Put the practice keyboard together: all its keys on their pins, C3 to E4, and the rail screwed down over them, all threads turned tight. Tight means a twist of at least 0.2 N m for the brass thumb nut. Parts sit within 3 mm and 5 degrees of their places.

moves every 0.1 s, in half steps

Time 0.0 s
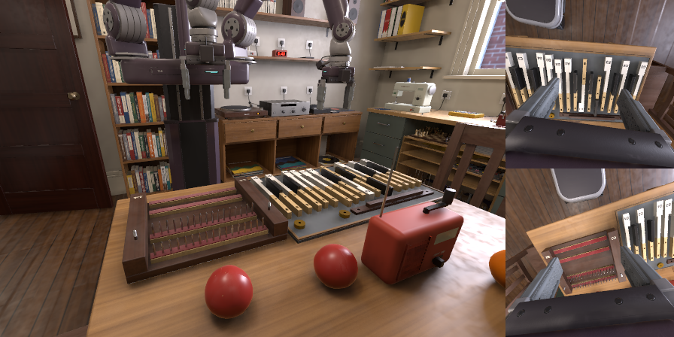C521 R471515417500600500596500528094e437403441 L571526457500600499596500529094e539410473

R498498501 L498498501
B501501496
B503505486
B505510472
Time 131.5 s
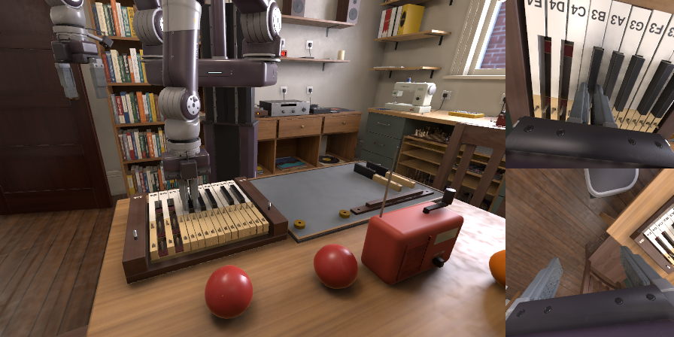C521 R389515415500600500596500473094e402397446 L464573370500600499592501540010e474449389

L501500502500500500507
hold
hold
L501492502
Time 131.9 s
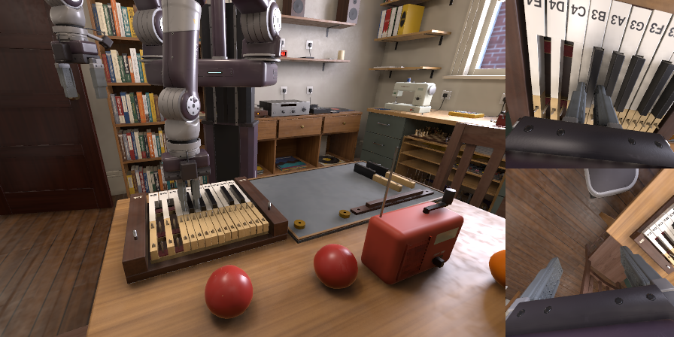C521 R389515415500600500596500473094e402397446 L464573370500600499592500540017e474449389

L504464503
L513440507502500499500
L542446523
L576468541
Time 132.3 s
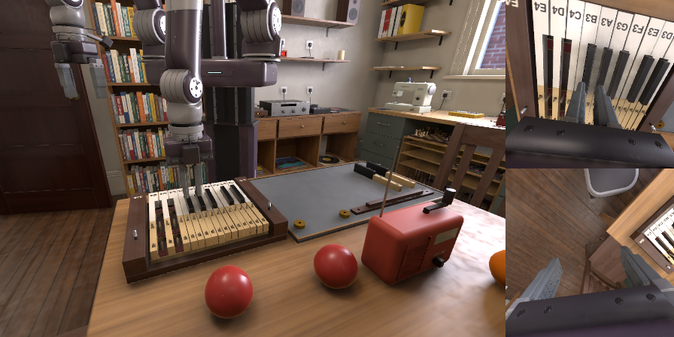C521 R389515415500600500596500473094e401397446 L468564372500600500592500540017e477440391

L595486552
L601494555
L601498555
Re499500498 L601498555e580494497
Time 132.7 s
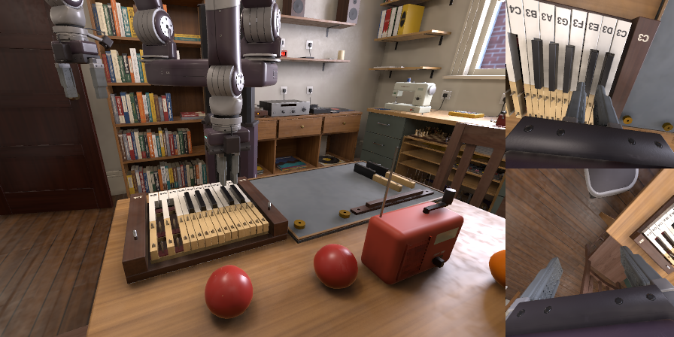C521 R390515415500600500596500473094e401397446 L489562383500600500592500540017e491436390

L601498555
L601498555500500500500
L600500556
L601498555
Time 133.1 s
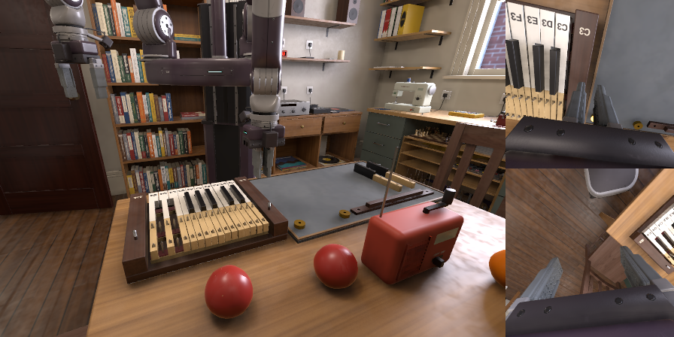C521 R390515415500600500596500473094e401397445 L510562394499600499592501540017e512435390

L601498555
L600498556
L600498556
L600500556
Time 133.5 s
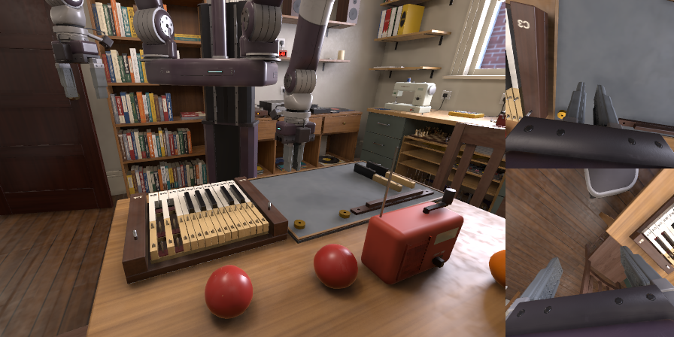C521 R390515415500600500596500473094e401397445 L532562405499600499592501540017e537436398

L601500555
L601498555
L600498553
L599498554
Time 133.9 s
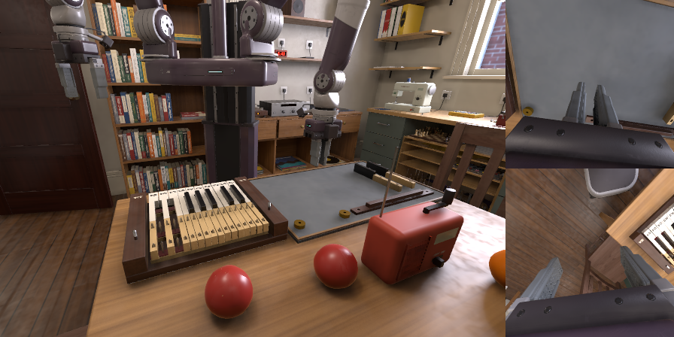C521 R390515415500600500596500473094e401397445 L554562416499600499592501540017e558435414

L600498556
L601500555
L600500553
L600498553
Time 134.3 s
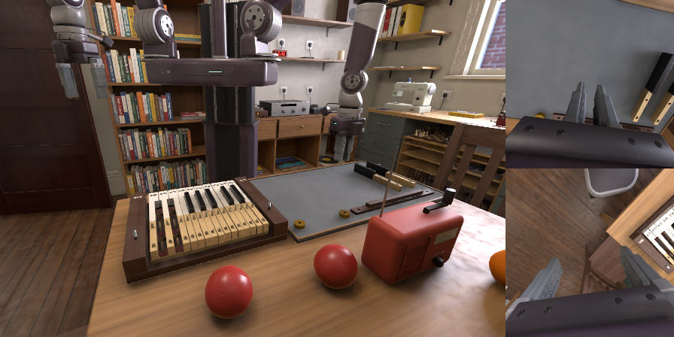C521 R390515415500600500596500473094e401397445 L575562427499600500592501540017e570436430

L600498553
L602500553
L598510553
L588524551
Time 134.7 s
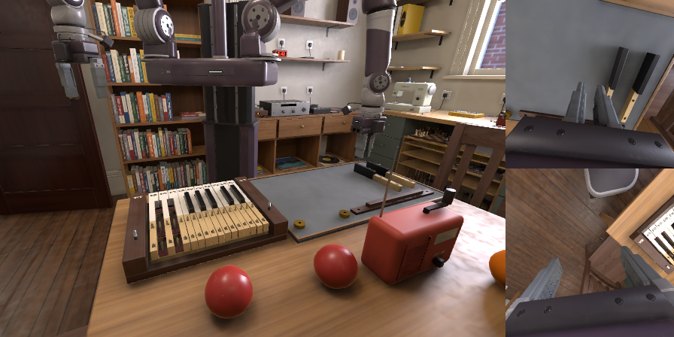C521 R390515415500600500596500473094e401397445 L596563438499600499592501540017e577439443

L562546537
L534560523
L514542509
hold
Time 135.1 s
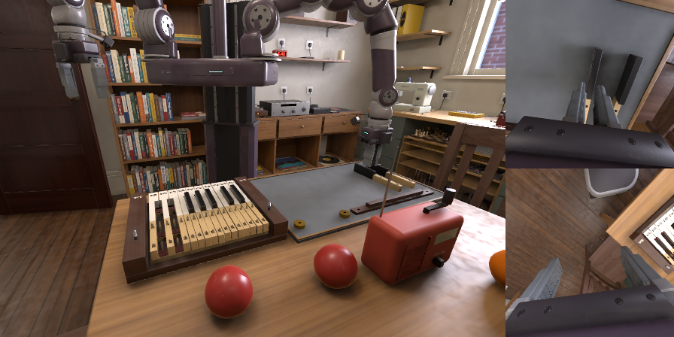C521 R390515415500600500596500473094e401397445 L606573443499600499592501540017e581451447

L499500503
hold
L498502501
L500518500
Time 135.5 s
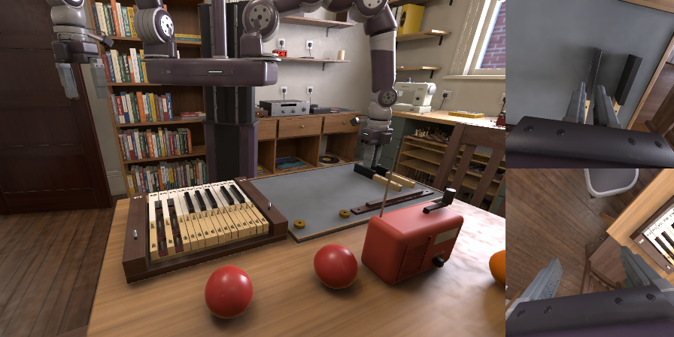C521 R390515415500600500596500473094e401397445 L606574443500600500592500540017e582451447

L500534500
L498526501
hold
L498498501
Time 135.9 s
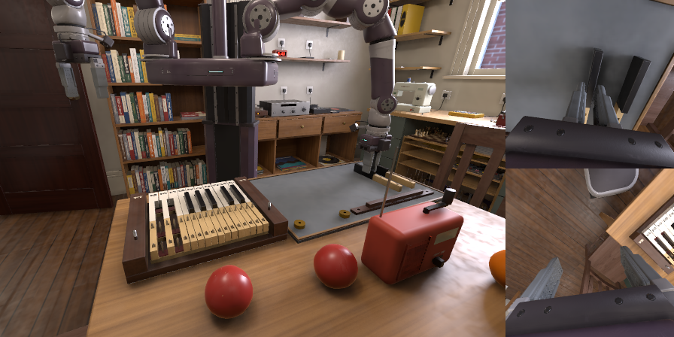C521 R390515415500600500596500473094e401397445 L606579443500600500592500540017e582456447

hold
hold
hold
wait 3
L497498499502500499483
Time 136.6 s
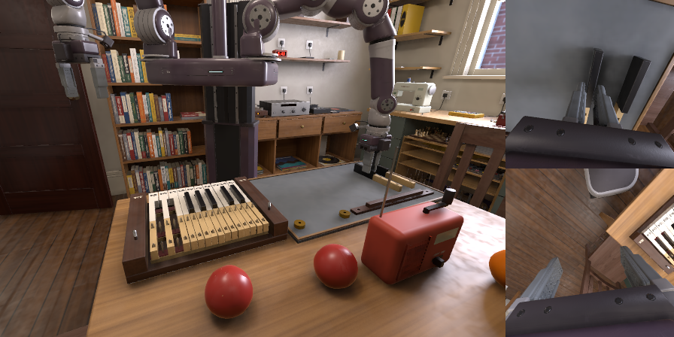C521 R390515415500600500596500473094e401397445 L606579443500600500592500540017e582456447

hold
R498500501 L498498501
hold
L498480501
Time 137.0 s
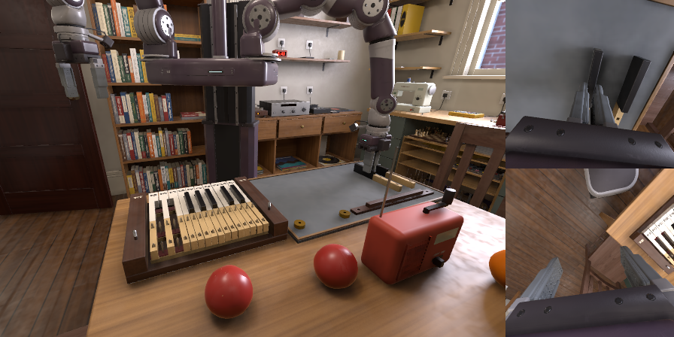C521 R390515415500600500596500473094e401397445 L606579443500600500592500540010e582456446

L498450501
L495422498
L488408495
L469418485
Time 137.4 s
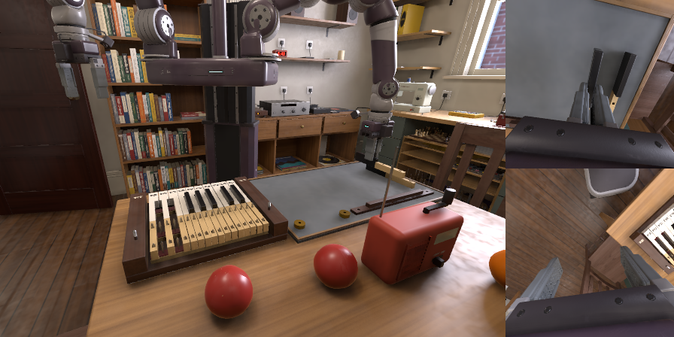C521 R390515415500600500596500473094e401397445 L605564442501600500592499540010e579442446

L439442469
L416466456
L406486450498502501500
L401496450
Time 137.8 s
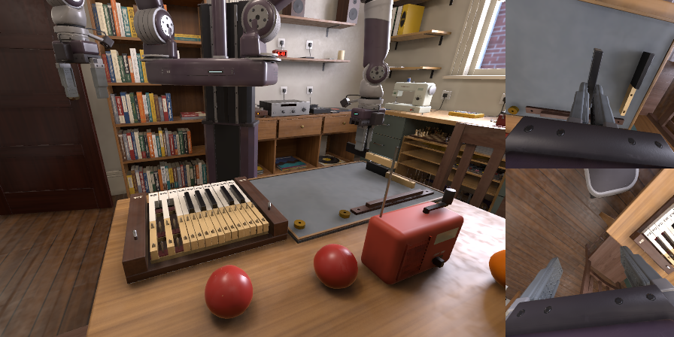C521 R390515415500600500596500473094e401397445 L589556434501600501592499539010e572432439

L400500451
L399500449
L398500452
Re500502500 L398498452e457498427
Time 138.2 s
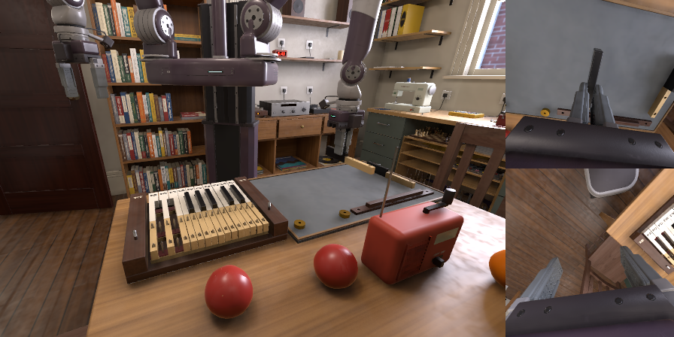C521 R390515415500600500596500473094e401397445 L568557424501600501592499539010e564430426

L400498451499500503500
L400500451
L401500453
L401498453
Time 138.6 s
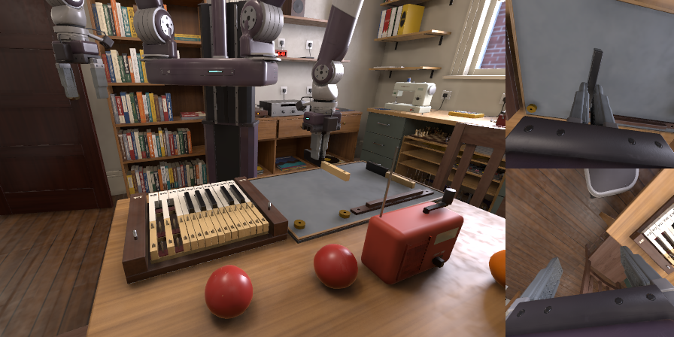C521 R390515415500600500596500473094e401397445 L547557413501600501592499539010e550430409

L401498453
L401500453
L402500452
L402500452
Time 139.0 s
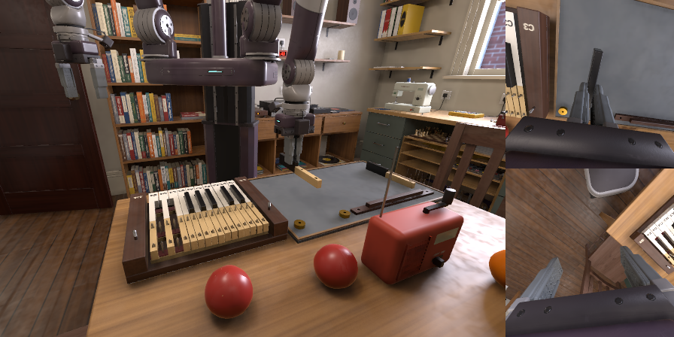C521 R390515415500600500596500473094e402397445 L526557403501600501592499539010e528430396

L402500452
L403500454
L403500454
L404500451498500501500
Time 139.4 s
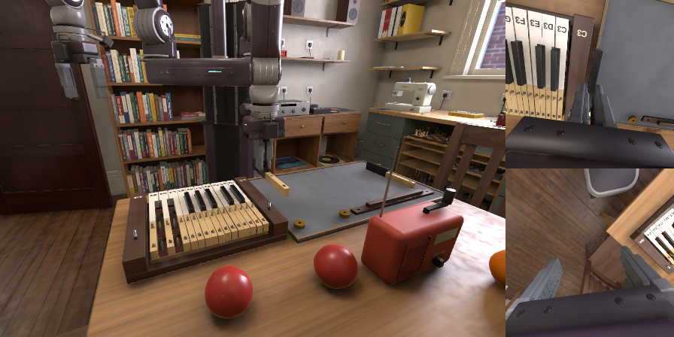C521 R390515415500600500596500473094e402397446 L506557392501600500592499539010e506430392

L404500451
L404500451
Re498500496 L404500451e431510511
L405500448500500500500e435512514
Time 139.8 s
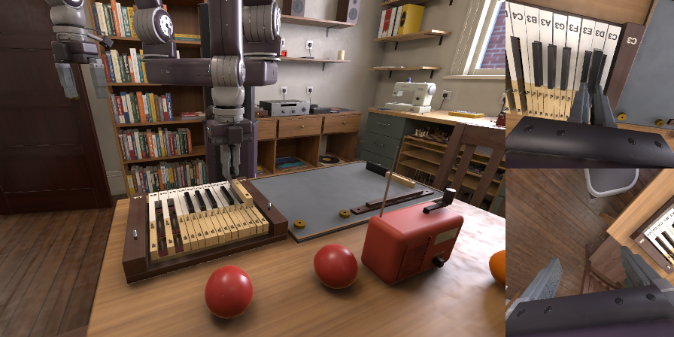C521 R389515415500600500596500473094e401397445 L485558382500600500592500540010e488432392

Re499502498 L404498446e438516515
L401498450
L401500450498500501500
L414508457
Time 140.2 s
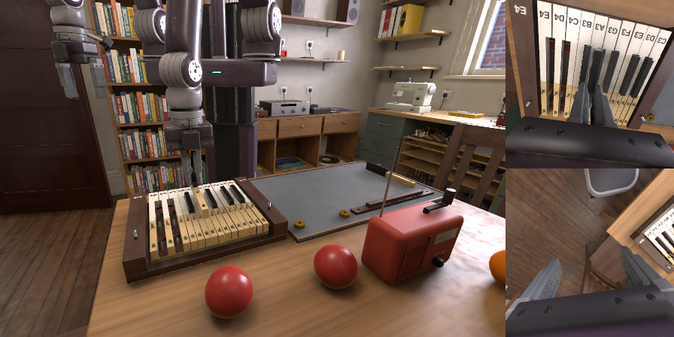C521 R389515415500600500596500473094e401397445 L467557372501600501592499540010e476436394

L432522466
L455524479
hold
L495502498497500504500
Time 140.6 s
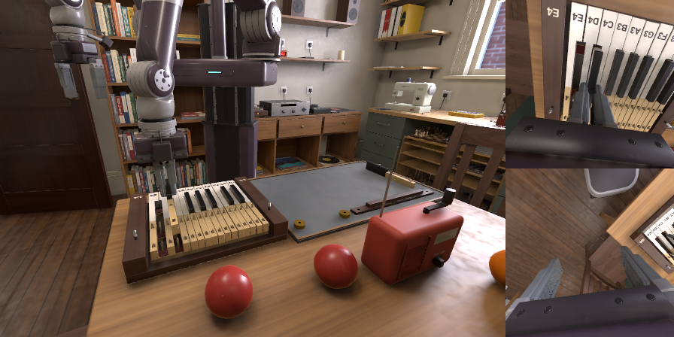C521 R389515415500600500596500473094e401397446 L454561366501600500592499539010e470442393

hold
hold
L504506503
L506516503
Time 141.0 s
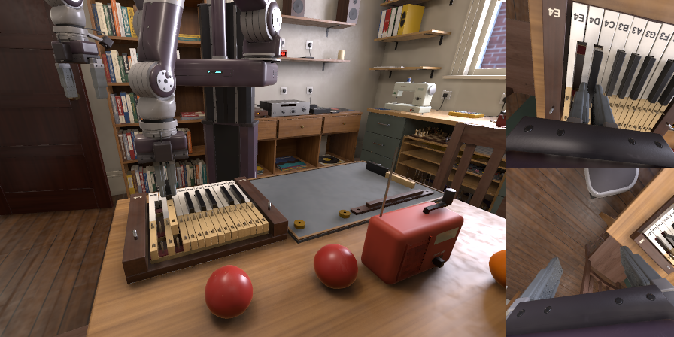C521 R389515415500600500596500473094e401397445 L454562366500600500592501540010e471443393

L505522504
L502522504
L501522502
L501524502
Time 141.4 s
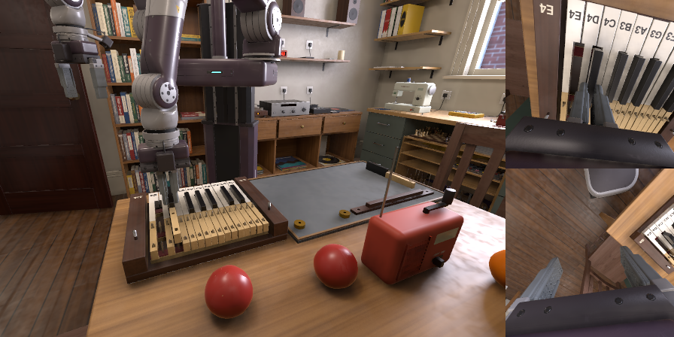C521 R389515415500600500596500473094e401397446 L455567366500600500592500540010e470447392

L501528502501500502500
L501528502
L501518502
hold
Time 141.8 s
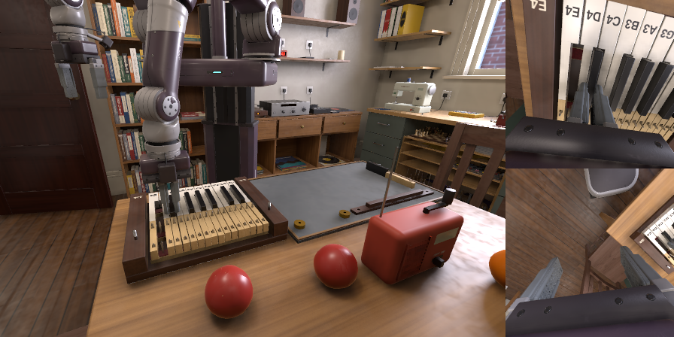C521 R389515415500600500596500473094e401397445 L455573366499600501592501540010e470452391

hold
hold
L503502501499500498510
L503502501499500498507
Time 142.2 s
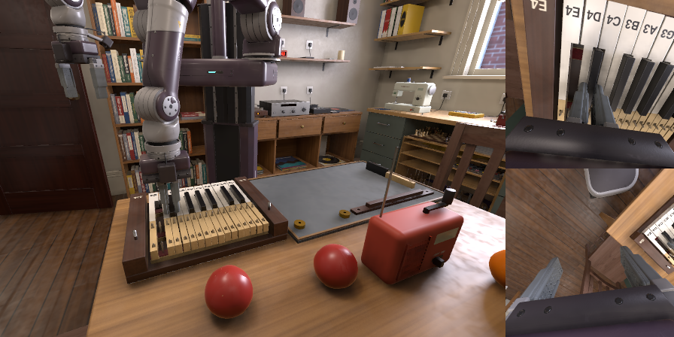C521 R389515415500600500596500473094e401397445 L455573366499600501592500539020e470453391

hold
hold
L501494502
L504466503
